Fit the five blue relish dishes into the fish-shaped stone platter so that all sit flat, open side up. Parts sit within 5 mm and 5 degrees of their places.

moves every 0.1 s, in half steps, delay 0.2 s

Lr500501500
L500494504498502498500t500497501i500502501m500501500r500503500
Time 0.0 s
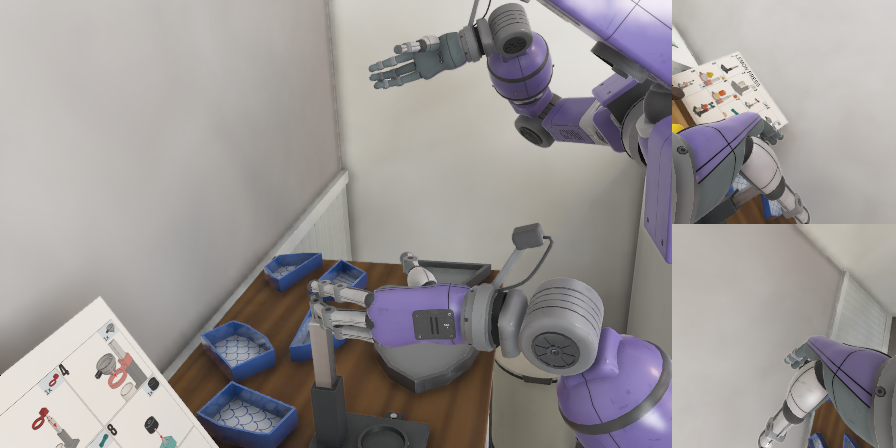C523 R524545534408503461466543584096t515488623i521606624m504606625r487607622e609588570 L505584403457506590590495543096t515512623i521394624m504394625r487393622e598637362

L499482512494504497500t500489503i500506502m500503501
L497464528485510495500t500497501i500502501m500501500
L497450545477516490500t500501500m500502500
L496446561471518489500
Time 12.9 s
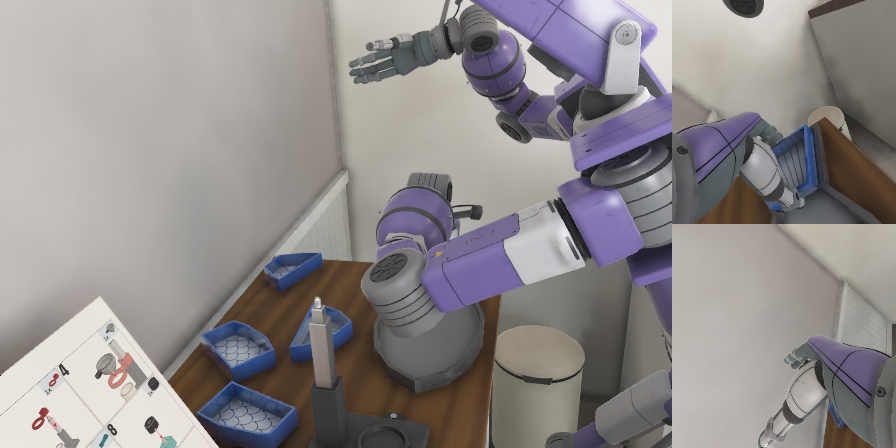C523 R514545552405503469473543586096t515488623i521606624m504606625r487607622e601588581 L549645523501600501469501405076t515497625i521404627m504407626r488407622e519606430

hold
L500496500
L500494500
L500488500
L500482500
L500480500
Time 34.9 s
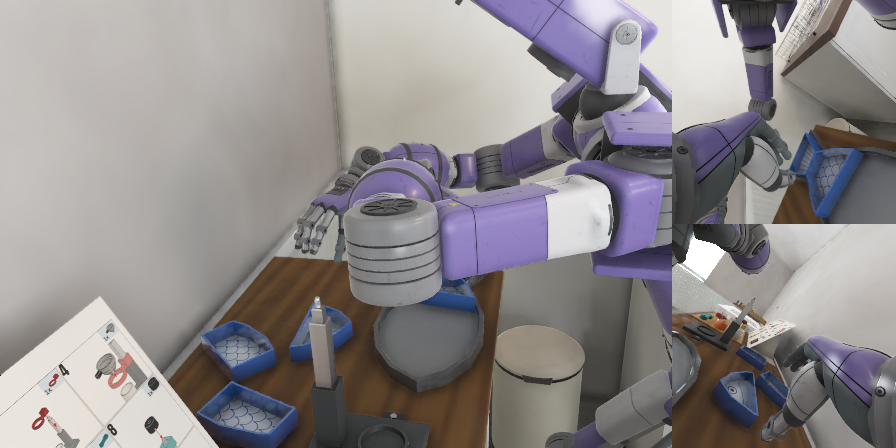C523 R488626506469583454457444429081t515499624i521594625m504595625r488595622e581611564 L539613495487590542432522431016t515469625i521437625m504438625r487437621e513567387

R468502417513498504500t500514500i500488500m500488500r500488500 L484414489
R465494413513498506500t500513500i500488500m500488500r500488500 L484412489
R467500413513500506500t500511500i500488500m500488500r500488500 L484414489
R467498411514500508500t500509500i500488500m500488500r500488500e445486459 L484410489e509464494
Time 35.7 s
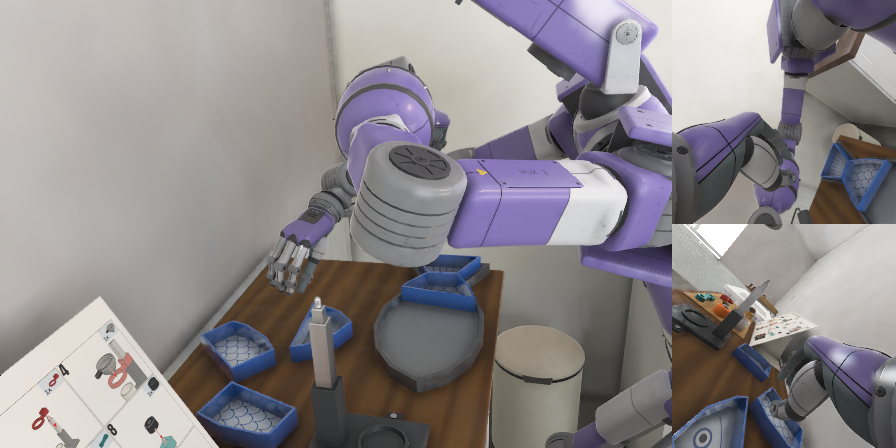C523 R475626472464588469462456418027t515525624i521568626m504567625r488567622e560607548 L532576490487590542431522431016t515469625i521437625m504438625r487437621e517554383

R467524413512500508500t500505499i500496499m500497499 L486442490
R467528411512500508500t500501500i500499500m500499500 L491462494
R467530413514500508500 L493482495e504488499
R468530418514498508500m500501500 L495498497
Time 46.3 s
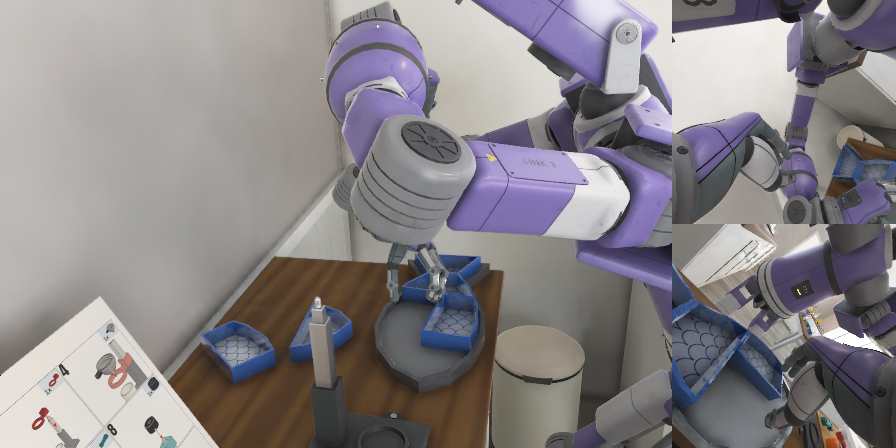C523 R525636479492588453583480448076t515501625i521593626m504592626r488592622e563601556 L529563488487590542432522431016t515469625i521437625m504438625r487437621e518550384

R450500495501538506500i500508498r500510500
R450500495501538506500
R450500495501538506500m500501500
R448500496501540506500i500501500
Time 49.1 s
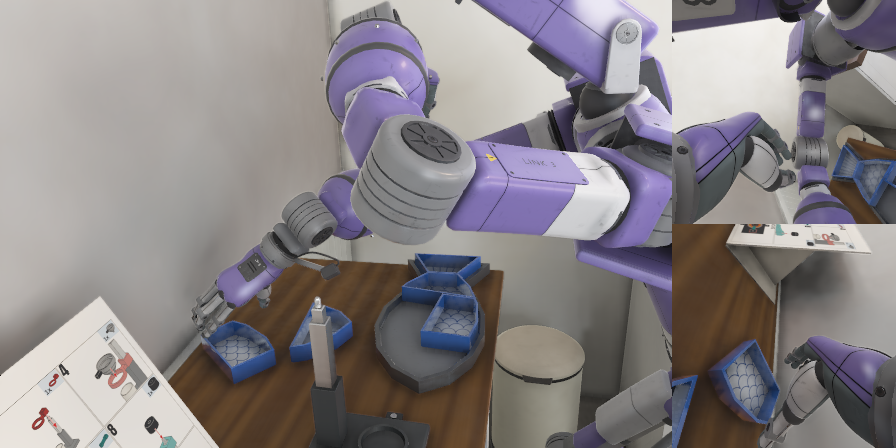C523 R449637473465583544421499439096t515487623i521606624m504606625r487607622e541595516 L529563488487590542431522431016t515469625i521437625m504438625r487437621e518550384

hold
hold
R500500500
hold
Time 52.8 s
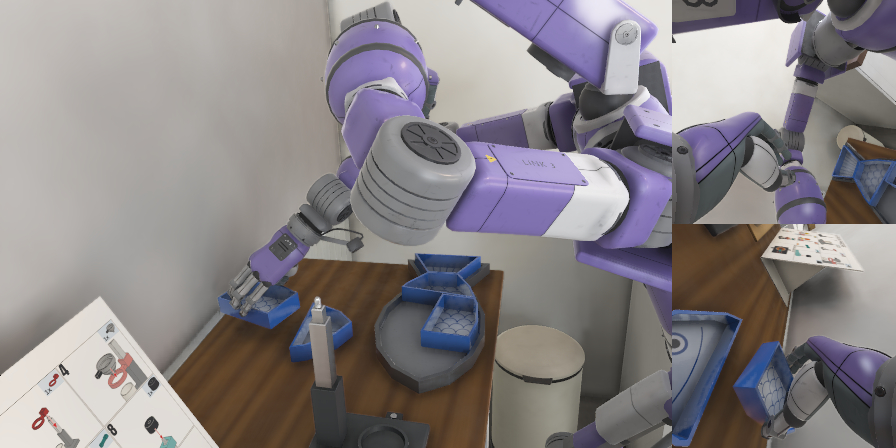C523 R461637495452582532444500417081t515498625i522594625m504594625r488588622e554590551 L529563488487590542431523431016t515469625i521437625m504438625r487437621e518550384

R538500595500462500500
R536498593500464500500
R536500595500466498500
R536500593500464498500
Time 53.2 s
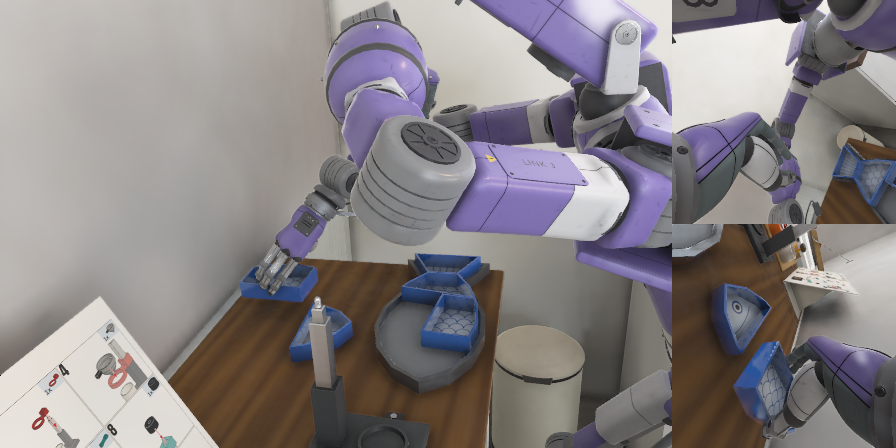C523 R469637513445582518468500405081t515498625i522594625m504594625r488588622e566587565 L529563488487590542431522431016t515469625i521437625m504438625r487437621e518550384

R535506587500464500500
R529508578498464500500
R524516561498466500500e506510501
R516520544500472500500
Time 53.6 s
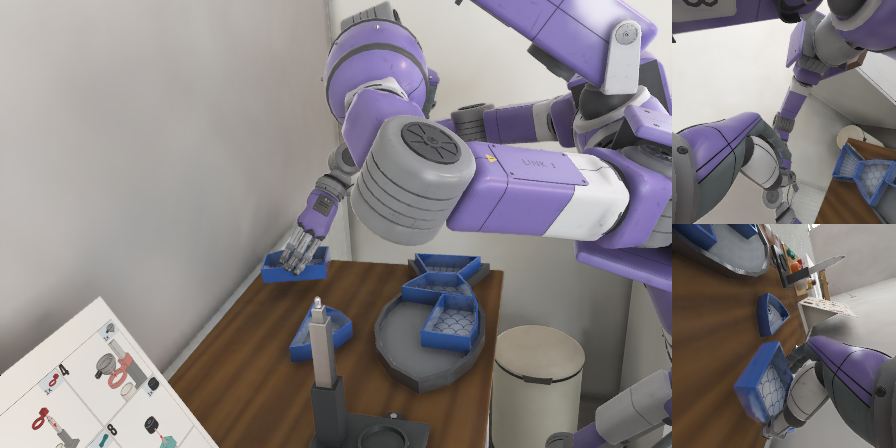C523 R476638531443582504494500400081t515498625i522594625m504594625r488588622e574590570 L529563488487590542432522431016t515469625i521437625m504438625r487437621e518550384

R509518525502480500500
R504512511500488500500
hold
Ri498487500m501494500
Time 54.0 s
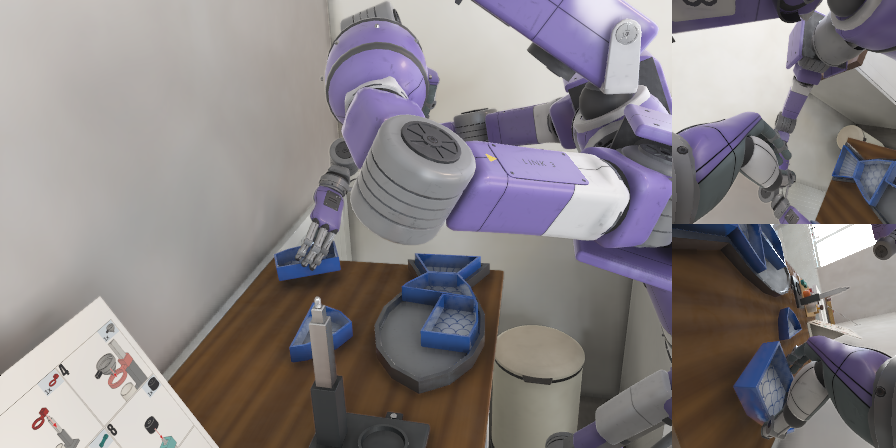C523 R479641539443582492512499401081t515498625i522594625m504594625r488588622e573592568 L529563488487590542432522431016t515469625i521437625m504438625r487437621e518550384

hold
hold
R503514504501500504500
R503528506500500508500
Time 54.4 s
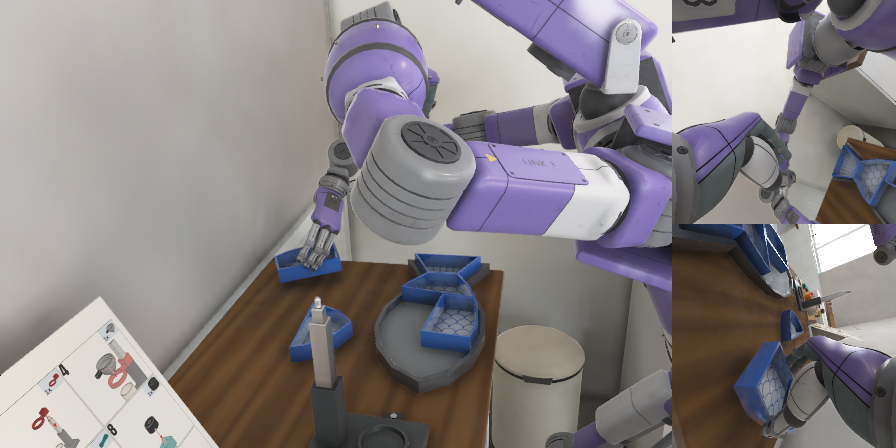C523 R479642539443582492513499401081t515498625i521594625m504594625r488588622e573592568 L529563488487590542432522431016t515469625i521437625m504438625r487437621e518550384

R503532504
R500520500
R500512498
R500508500
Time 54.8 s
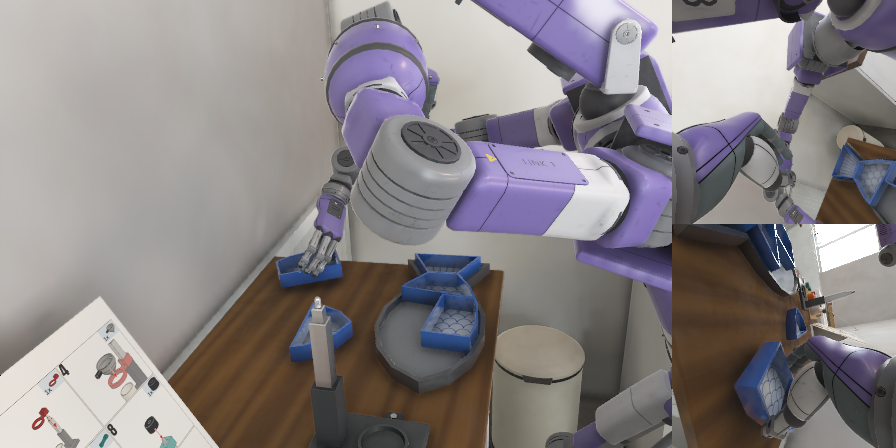C523 R480646540440580492513499401081t515498625i521594625m504594625r488588622e574595568 L529563488487590542431522431016t515469625i521437625m504438625r487437621e518550384

R500506502
Rt500513501i499490501m500495500
Rt500504500i500497500m500498500
R502498500t500499500i500501500m500501500r500501500
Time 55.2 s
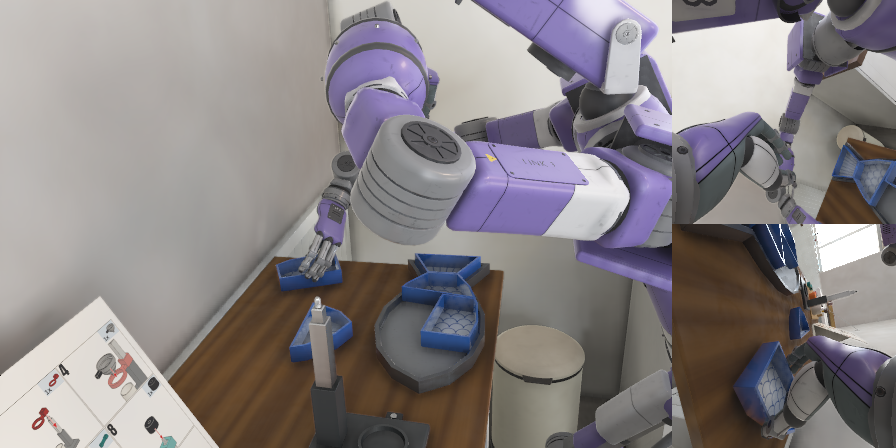C523 R479648540440579491513499401081t515498624i521594625m504594625r488588622e574596568 L529563488487590542431522431016t515469625i521437625m504438625r487437621e518550384

Rt500499500i500501500m500502500r500502500
R500496500t500499500i500502500m500502500r500503500
R500496500t500498500i500502500m500503500r500503500
R500496500t500495500i500507500m500506500r500507500
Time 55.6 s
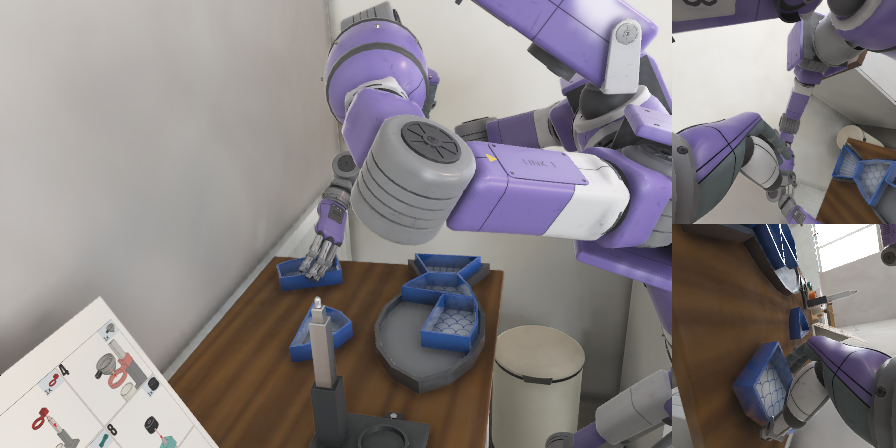C523 R480648539440579491513499401086t516495624i521596625m504596625r488590622e574596568 L529563488487590542431522431016t515469625i521437625m504438625r487437621e518550384

Rr500511500
Rt499499500i500504500r500510500
hold
hold
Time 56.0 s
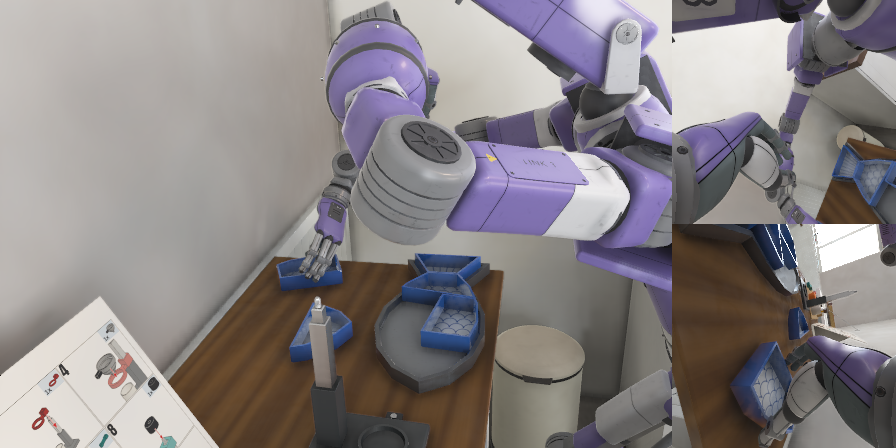C523 R480647539440580492513499401096t516490624i521602625m504601625r488599622e574596568 L529563488487590542431522431016t515469625i521437625m504438625r487437621e518550384

R500490500 L492500489
R500480500t500504500i500495500m500497500r500498500 L479500477
R500466498500508498500t500509500i500490500m500491500r500492500 L459498455
R500458498499516496500t500512500i500487500m500488500r500489500 L441498436e515524459
R498460500501528496500t500512500i500487500m500488500r500489500e518470521 L428500420e519522452
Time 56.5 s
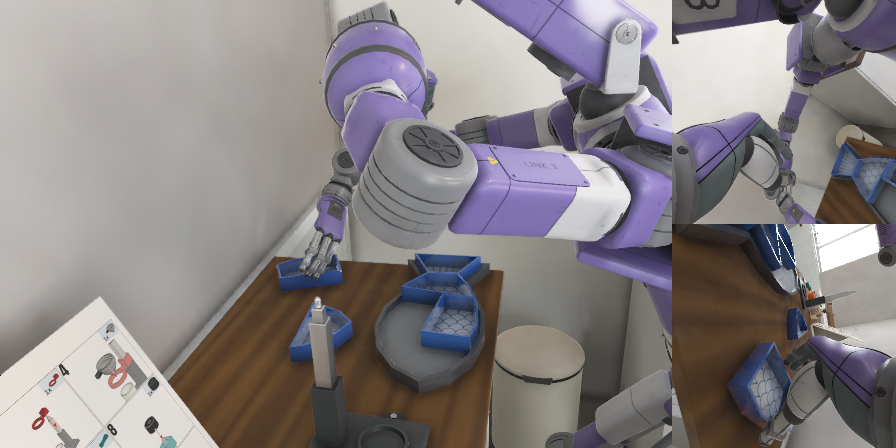C523 R480645540440580492513499401090t515494624i521599625m504600625r488601622e575594569 L526563485487590542431522431016t515469625i521437625m504438625r487437621e519552380

R498472500501534494500t500512500i500487500m500488500r500489500e518468519 L427500418e520520457
R498484502500538492500t500513500i500487500m500488500r500489500 L438500428e516514468
R500496502500538490500t500512500i500488500m500488500r500489500 L454502450
R498498502499540492500t500510500i500488500m500488500r500488500 L472500473
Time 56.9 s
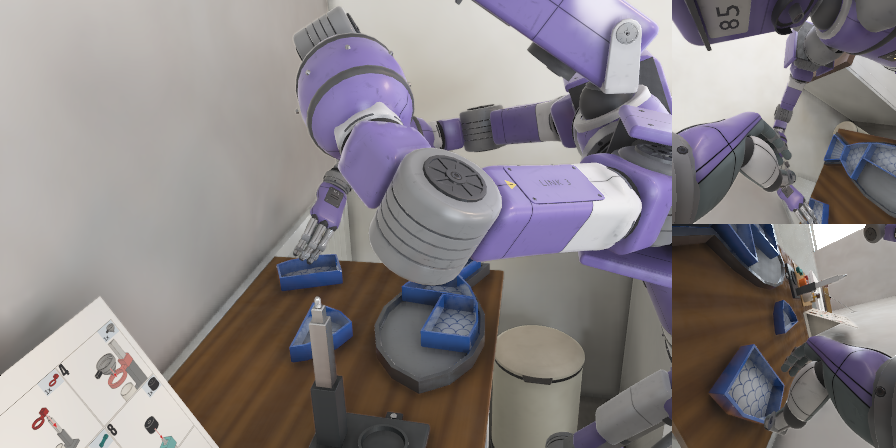C523 R479638540443582504492500400060t515509624i521582625m504585625r488587622e578588573 L512563469487589543431523431016t515469625i521437625m504438625r487437621e523556371

R496498503499540492500t500509500i500489500m500488500r500488500 L488498488
R498500502498538490500t500509500i500495500m500493500r500488500 L497500496
R496498503496540491500t500508500i500496500m500495500r500494500
R496498503497540493500t500503500m500497500r500496500
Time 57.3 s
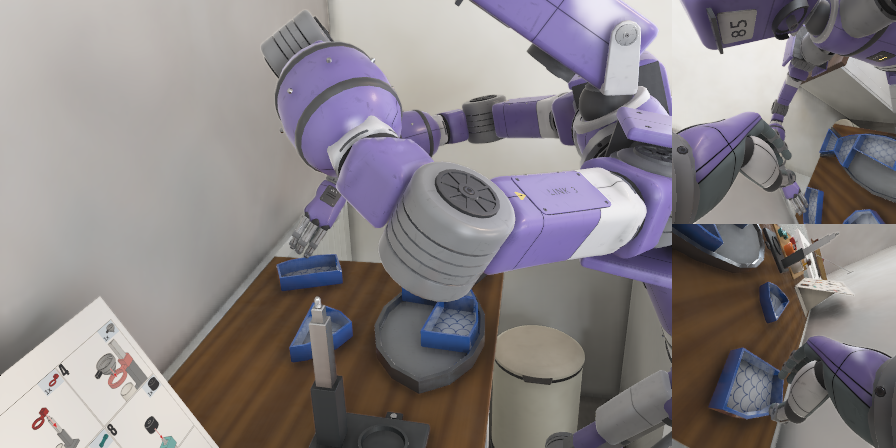C523 R479638541452586519465501407032t515522624i521568625m504570625r488572622e579584574 L507563463487590542431523431016t515469625i521437625m504438625r487437621e523557370

R498498502497540493500i500499500m500499500e494482499
R498498502495540493500t500505498i500496499m500498499
R497500505495540493500t500502500i500499500m500499500
R497500505495540493500t500505499i500498500
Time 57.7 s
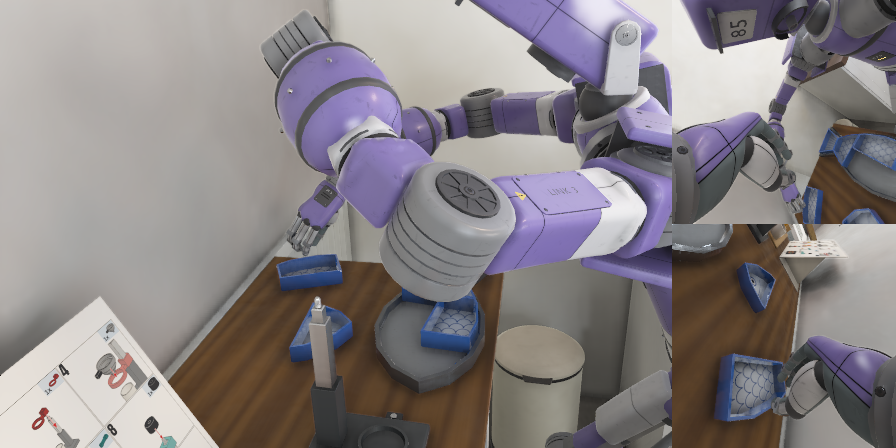C523 R479638542462588528443502418025t515527625i521566625m504566625r488566622e578582574 L507563463487590542431522431016t515469625i521437625m504438625r487437621e523557370

R497500505495540493500t501508498i499496499m500498499
R497498505493540493500t500499500i500501500m500500501
R497500505493540493500m500500501
R497500505493540495500m500501501
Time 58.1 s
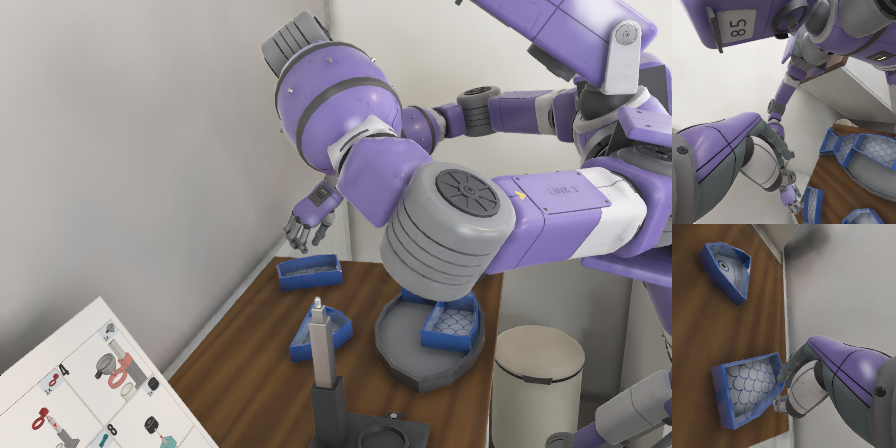C523 R479638543478591534420503441015t516534623i521562625m504565625r488566622e575581572 L507563463487590542431522431016t515469625i521437625m504438625r487437621e523557370

R497500505493540495500t500497501e484498489
R497498507493538495500
R495498507491540498500
R497502507491540498500
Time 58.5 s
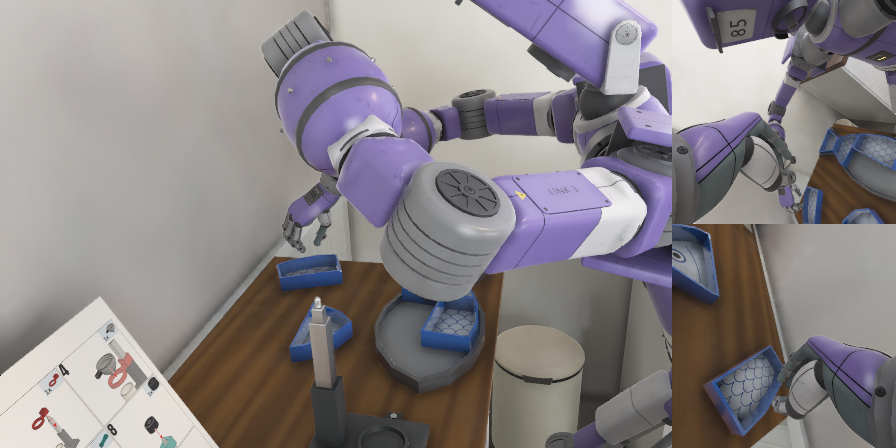C523 R479637545492594534406504466022t515528624i521565625m504565626r488566622e571581570 L507563463487590542431522431016t515469625i521437625m504438625r487437621e523557370

R497500507491538498500
R497500507491538498500
R497500507492540500500
R497500507492540500500e484496489
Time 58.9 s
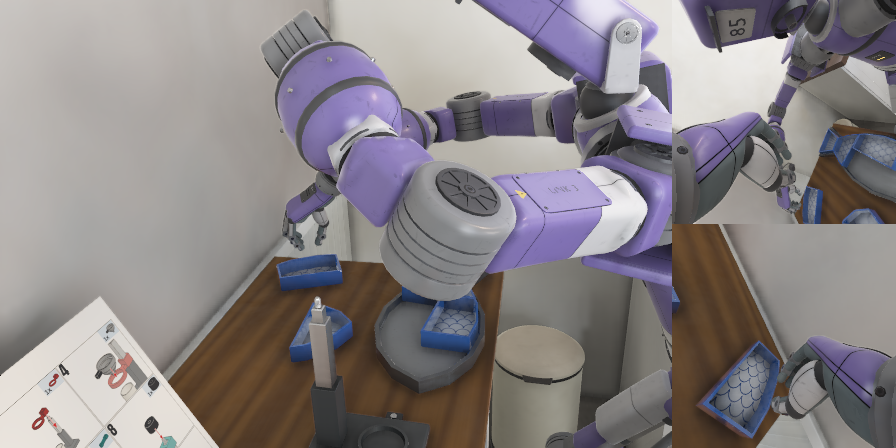C523 R479638546502596528400504493022t515528624i521565625m504565626r488566622e568583568 L507563463487590542431522431016t515469625i521437625m504438625r487437621e523557370

R499500506492538500500
R500498508492538500500
R499498506492540501500
R498500509492540501500
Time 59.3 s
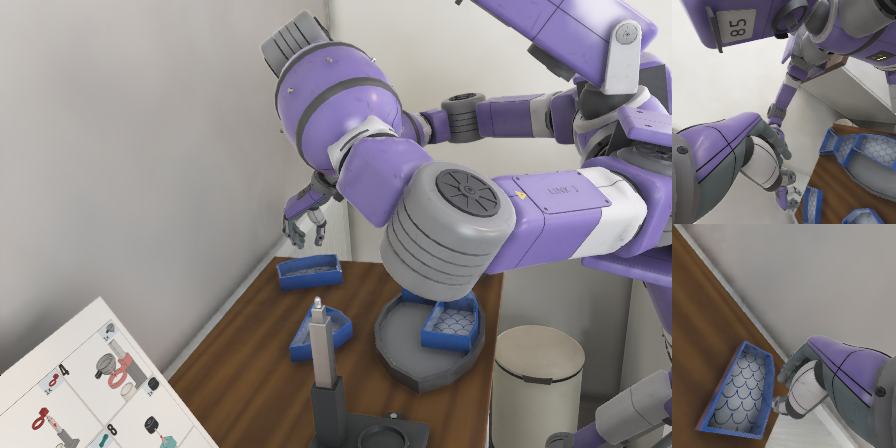C523 R479638547510597521402505521022t515528624i521565625m504565626r488566622e565583565 L507563463487590542432522431016t515469625i521437625m504438625r487437621e523557370

R498500509492538501500
R500500508493538503500
R499500506493538503500
R499500506493540503500
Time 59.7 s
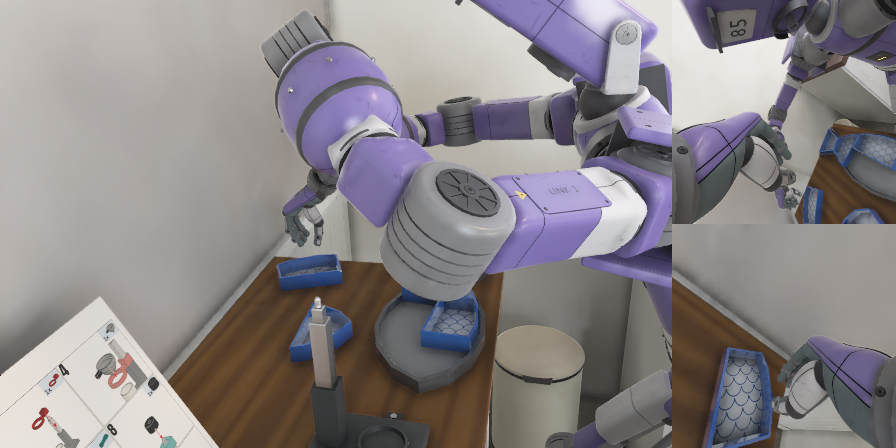C523 R478637548513598512411506545022t515528624i521565625m504565626r488566622e563583563 L507563463487590542431522431016t515469625i521437625m504438625r487437621e523557370

R501500508493540503500
R501500508493538505500e490498492
R501500506493538507500
R499500506493540507500
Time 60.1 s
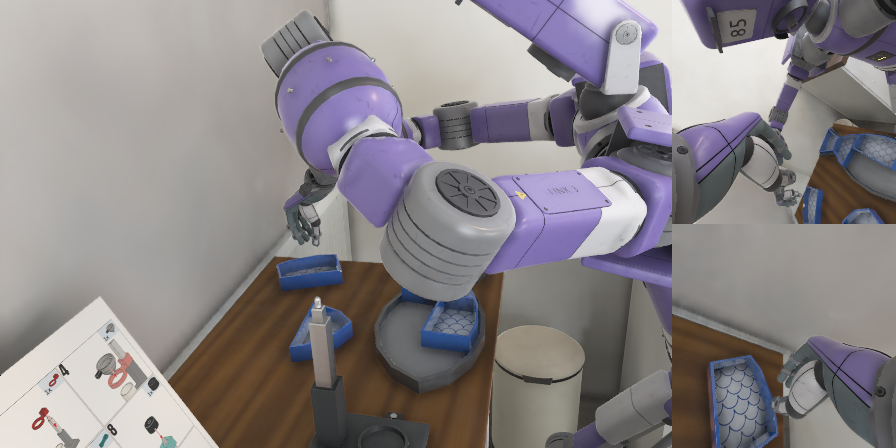C523 R479638550512599502429508570022t515528624i521565625m504565626r488566622e560585561 L507563463487590542431522431016t515469625i521437625m504438625r487437621e523557370

R501502506495538505500
R501502506495534505500
R501504504497530505500
R500504502499522504500
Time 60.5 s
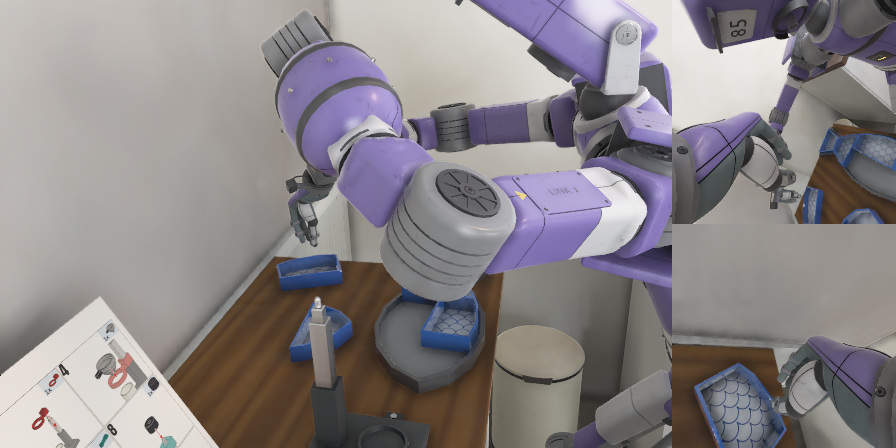C523 R478638550508600495448508585022t515528624i521565625m504565626r488566622e559585559 L507563463487590542431522431016t515469625i521437625m504438625r487437621e523557370

R500504500498514502500
R500502500
R500500500500502500500
hold
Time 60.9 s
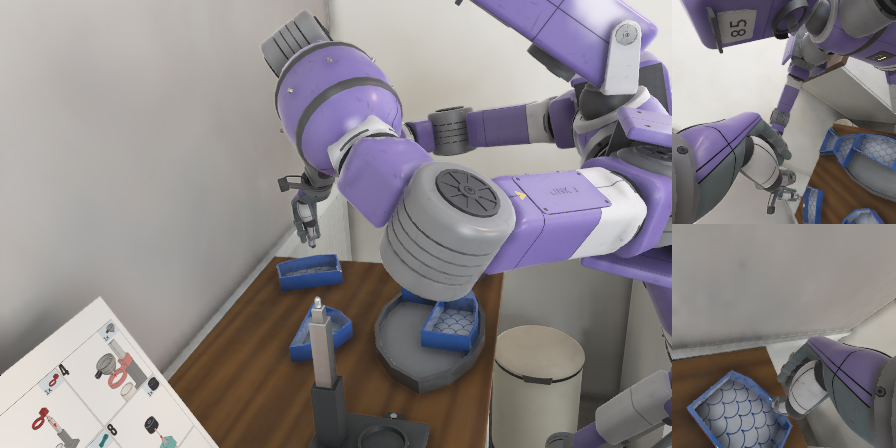C523 R478638551504600492463509592022t515528624i521565625m504565626r488566622e558586557 L507563463487590542431522431016t515469625i521437625m504438625r487437621e523557370

R500500500
R498504500
R489518494
R477534488500498500500
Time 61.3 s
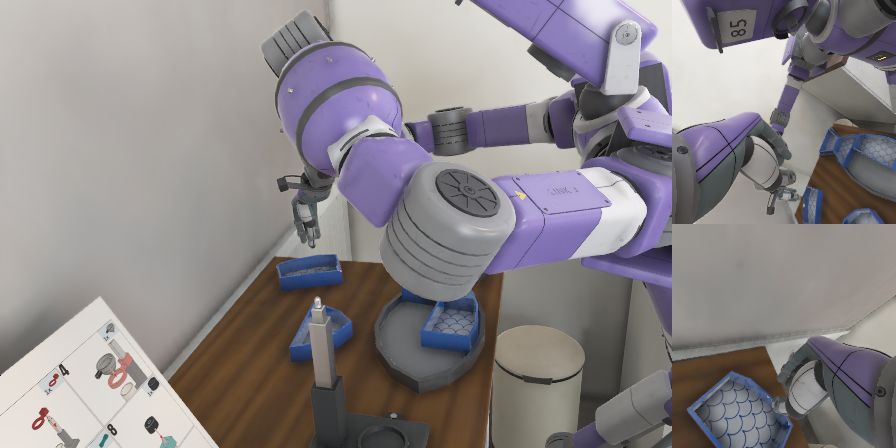C523 R478638551504600492464509593022t515528624i521565625m504565626r488566622e557587557 L507563463487590542431522431016t515469625i521437625m504438625r487437621e523557370

R480540490
R489534494
R498528498
R500522500t500503500i500498500m500496499r500496500e500502498
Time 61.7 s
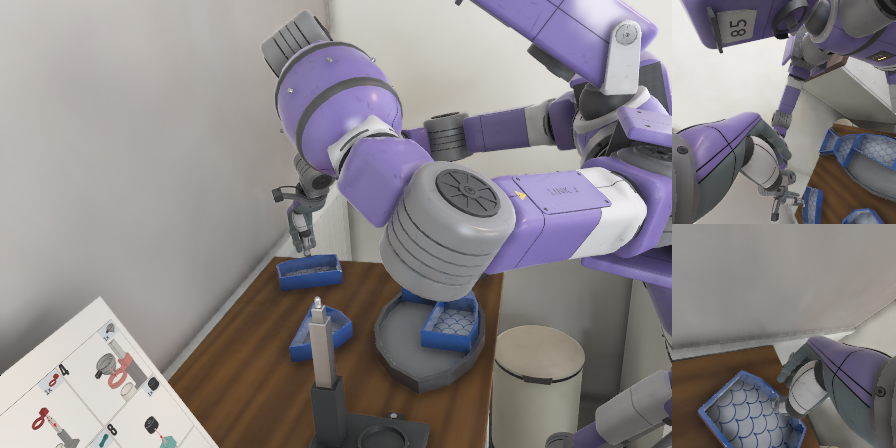C523 R475644549504600492463509592022t515528624i521565625m504565626r488566622e555589553 L507563463487590542432522431016t515469625i521437625m504438625r487437621e523557370

R500514500t500505500i500496500m500494499r500494500
R498506500t500505500m500495500r500494500
R500504500t500505500i500496500m500496500r500494500
Rt500504500i500496500m500496500r500494500
